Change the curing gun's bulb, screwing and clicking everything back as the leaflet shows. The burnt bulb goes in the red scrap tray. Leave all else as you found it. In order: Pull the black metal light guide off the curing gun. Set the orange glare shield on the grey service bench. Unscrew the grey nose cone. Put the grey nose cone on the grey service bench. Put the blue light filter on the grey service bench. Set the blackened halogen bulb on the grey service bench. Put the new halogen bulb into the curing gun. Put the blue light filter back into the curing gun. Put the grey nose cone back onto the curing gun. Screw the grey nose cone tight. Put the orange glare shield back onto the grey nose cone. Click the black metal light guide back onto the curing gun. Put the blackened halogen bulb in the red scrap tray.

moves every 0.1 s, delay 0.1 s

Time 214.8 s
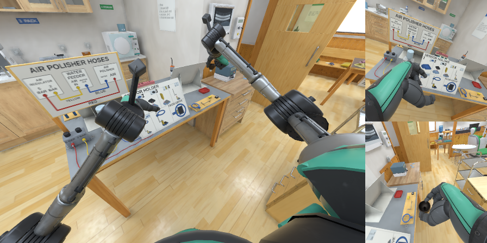C541 R537545417477574563594499535017t514525624i515569625m507545563r490542556l478541551e576548321 L469559341539557572588500453034t515487624i515420626m506457574r490460566l478461559e425588257 E480540

B529431520
B530429520
B531428520
B531428520
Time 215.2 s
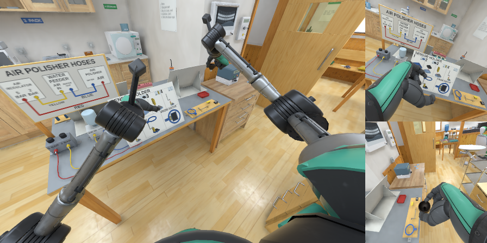C541 R537545417477574563594500535017t514525624i515569625m507545563r490542556l478541551e576548322 L469559341539557572588500453034t515487624i515420626m506457574r490460566l478461559e425588258 E480540

B531428520
B531428520
B531428520
B530429520
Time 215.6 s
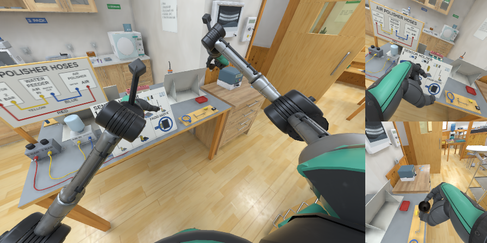C541 R536546417477574563594500535017t514525624i515569625m507545563r490542556l478541551e575548321 L469559341539557572588500453034t515487624i515420626m506457574r490460566l478461559e424588257 E480540

B529430519
B528432519
B528434518
B527436518
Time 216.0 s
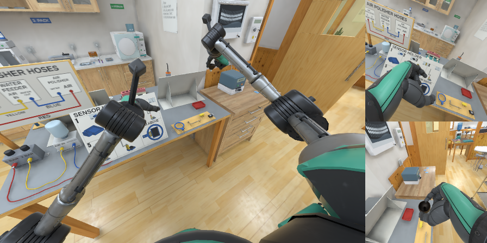C541 R536546417477574563594500535017t514525624i515569625m507545563r490542556l478541551e575548321 L469559341539557572588500453034t515487624i515420626m506457574r490460566l478461559e424588257 E480540

B526439517
B525442516
B523445515
B521449514
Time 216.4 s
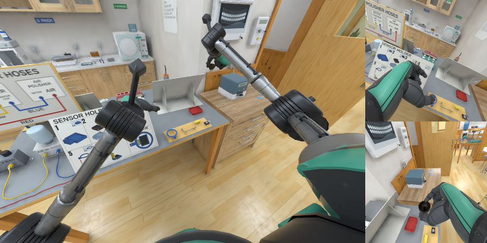C541 R536546416477574563594500535017t514525624i515569625m507545563r490542556l478541551e575548320 L469559341539557572588500453034t515487624i515420626m506457574r490460566l478461559e424588256 E480540

B520453513
B519457512
B516461511
B514466510
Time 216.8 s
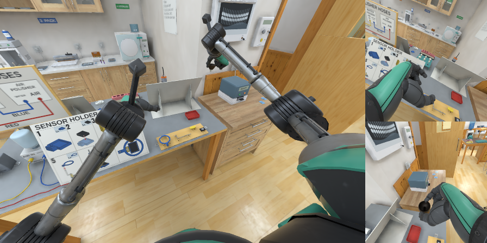C541 R536546416477574563594500535017t514525624i515569625m507545563r490542556l478541551e574548319 L469559341539557572588500453034t515487624i515420626m506457574r490460566l478461559e423588256 E480540

B512471508
B510476506
B508481505
B506486504
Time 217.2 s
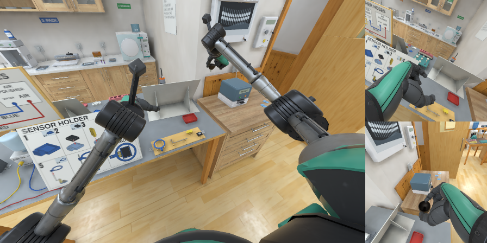C541 R536546416477574563594500535017t514525624i515569625m507545563r490542556l478541551e573548318 L469559340539557572588500453034t515487624i515420626m506457574r490460566l478461559e421588254 E480540

B504491503
hold
hold
hold
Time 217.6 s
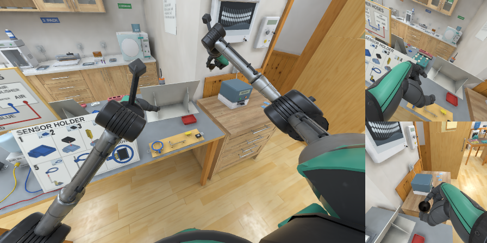C541 R536546416477574563594500535017t514525624i515569625m507545563r490542556l478541551e573548318 L469559340539557572588500453034t515487624i515420626m506457574r490460566l478461559e421588254 E480540

hold
Rt501513497i501490498
hold
hold
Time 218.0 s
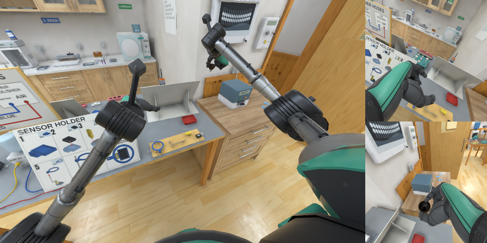C541 R536545417477574563594500535017t514525624i515569625m507545563r490542556l478541551e573548318 L469559341539557572588500453034t515487624i515420626m506457574r490460566l478461559e422588255 E480540

hold
hold
hold
B504499500
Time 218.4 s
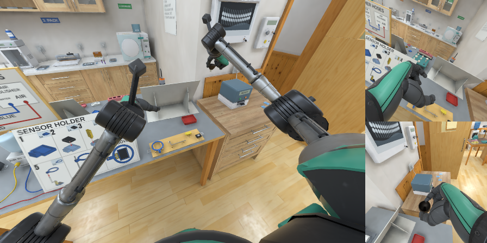C541 R537545417477574563594500535017t514525624i514569625m507545563r490542556l478541551e573548318 L469559341539557572588500453034t515487624i515420626m506457574r490460566l478461559e422588255 E480540

B512497500
B521495500
B527493500
B532492500
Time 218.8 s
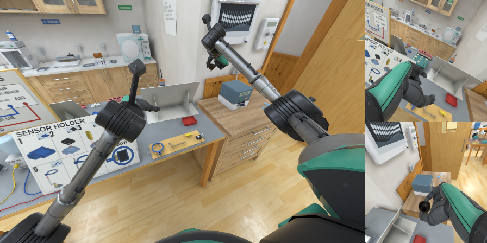C541 R536545417477574563594500535017t514525624i514569625m507545563r490542556l478541551e573548321 L469559341539557573588500453034t515487624i515420626m506457574r490460566l478461559e421588258 E480540

B536491500
B537491499
B536491499
B532492500
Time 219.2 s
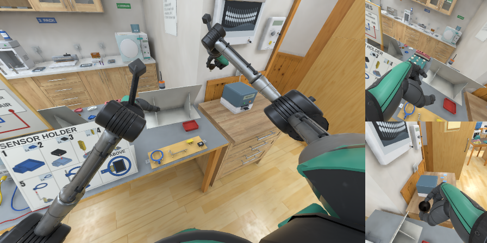C541 R537546416477574563594500535017t514525624i514569625m507545563r490542556l478541551e573548320 L469559340539557572588500453034t515487624i515420626m506457574r490460566l478461559e422588256 E480540

B527494500
B520496500
B512497500
hold
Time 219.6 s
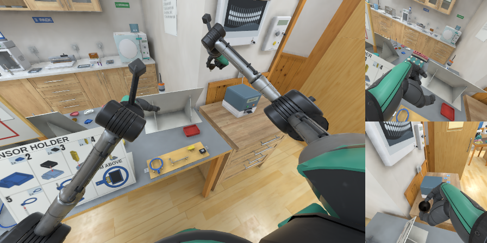C541 R537546416477575562594500535017t514525624i514569625m507545563r490542556l478541551e573548317 L469560340539557572588499453034t515487624i515420626m506457574r490460566l478461559e422588254 E480540

hold
hold
hold
hold
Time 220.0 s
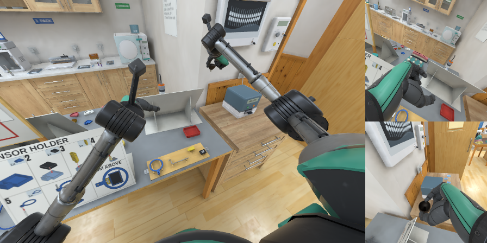C541 R536545417477574563594500535017t514525624i514569625m507545563r490542556l478541551e573548319 L469559341539557572588500453034t515487624i515420626m506457574r490460566l478461559e422588256 E480540

hold
hold
hold
hold
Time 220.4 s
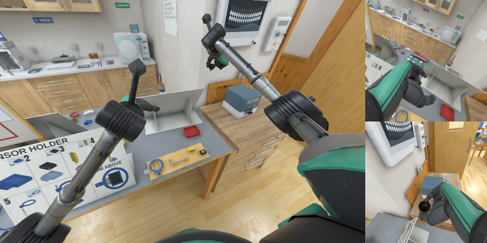C541 R537546416477574563594500535017t514525624i514569625m507545563r490542556l478541551e573548318 L469559340539557572588500453034t515487624i515420626m506457574r490460566l478461559e422588255 E480540

R499504498
R497512497
R495522494500499500500
R494531491500498500500
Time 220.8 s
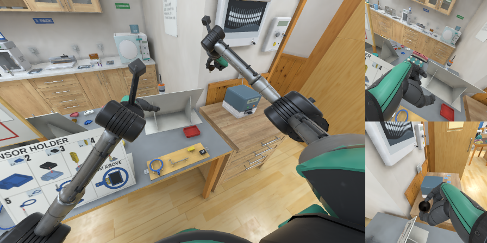C541 R536549416477574563594500535017t514526624i514569625m507545563r490542556l478541551e574551317 L469559341539557572588500453034t515487624i515420626m506457574r490460566l478461559e422588255 E480540

R492539488500498500500
R490544486500497500500
R490546486e511518489
R490547486499498500500e510516489
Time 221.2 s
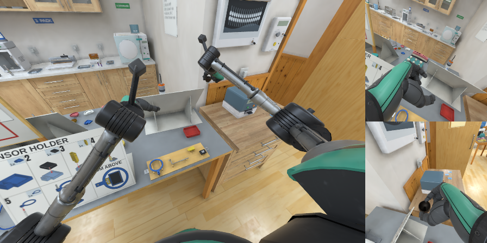C541 R532565411475574562592499538017t514526624i514569625m507545563r490542556l478541551e579559313 L469559341539557572588500453034t515487624i515420626m506457574r490460566l478461559e422588255 E480540

R489548486499497500500e508516489
R489547486t500512497i502488498e506517489
R490547486500497500500e505517489
R490547485e503517489
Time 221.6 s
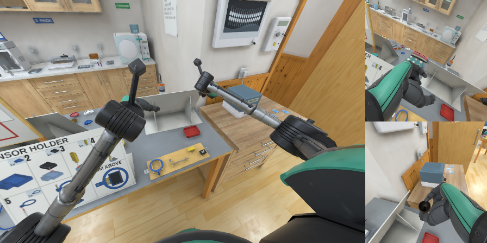C541 R528585405473574561591500541016t514526624i515569625m507545563r490542556l478541551e581565309 L469559341539557572588500453034t515487624i515420626m506457574r490460566l478461559e422588255 E480540

R490547486500498501500e502515490
R489547486500497501500
R490546487
R491545489500498500500
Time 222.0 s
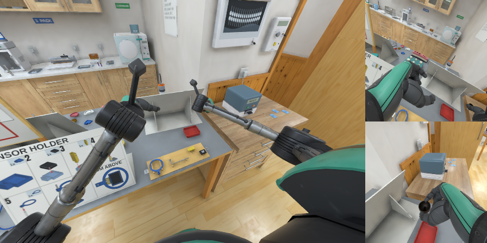C541 R524605399470574560590500544016t513526624i515569626m507545563r490542556l478541551e581572305 L469559341539557572588500453034t515487624i515420626m506457574r490460566l478461559e422588255 E480540

R492542493
R493539497500499500500
R494535502500499500500t503512497e489508499
R495533505
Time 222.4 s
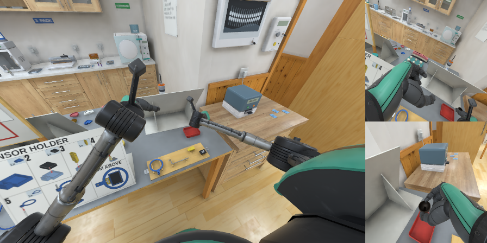C541 R520622397469574559589500546016t513526624i515569626m507545563r490542556l478541551e577577302 L469559341539557572588500453034t515487624i515420626m506457574r490460566l478461559e422588255 E480540

R496527506
R497524505
R498517504
R499511502
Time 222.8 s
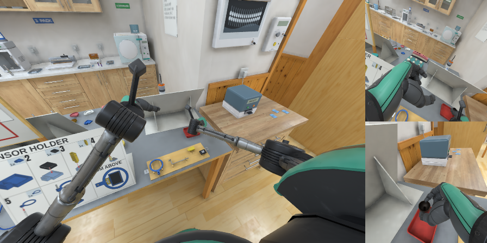C541 R519633399469574559589500546016t515526624i515570626m507545563r490542556l478541551e572580302 L469559341539557572588500453034t515487624i515420626m506457574r490460566l478461559e422588255 E480540

R500504501
hold
hold
hold
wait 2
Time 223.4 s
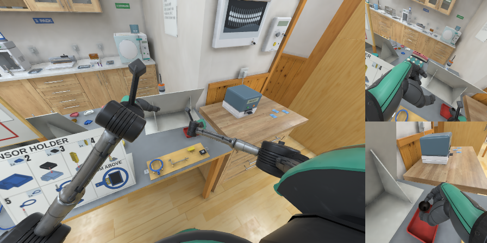C541 R519635400469574559589500546016t515526624i515570626m507545563r490542556l478541551e571581302 L469559341539557572588500453034t515487624i515420626m506457574r490460566l478461559e422588255 E480540

R500499500
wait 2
R500501500
R499503501
R499505501
R499505501
R500506500t501511497i502488497
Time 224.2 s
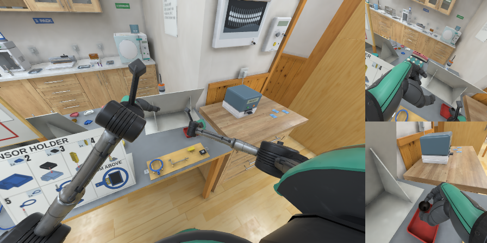C541 R518636400469574559589500546016t515526624i515570626m507545563r490542556l478541551e570581302 L469559341539557572588500453034t515487624i515420626m506457574r490460566l478461559e422588255 E480540

R500506500
R500506499
R500505500
R500505500
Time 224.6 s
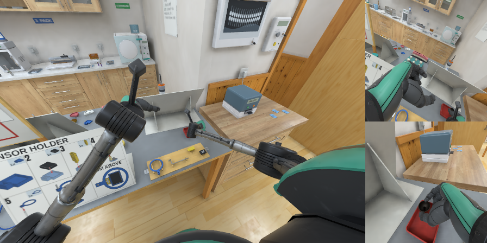C541 R518639400469574559589500546017t514525624i515569625m507545563r490542556l478541551e569582302 L469559341539557572588500453034t515487624i515420626m506457574r490460566l478461559e422588255 E480540

R500505500
R500505499
R500504500
R500503500
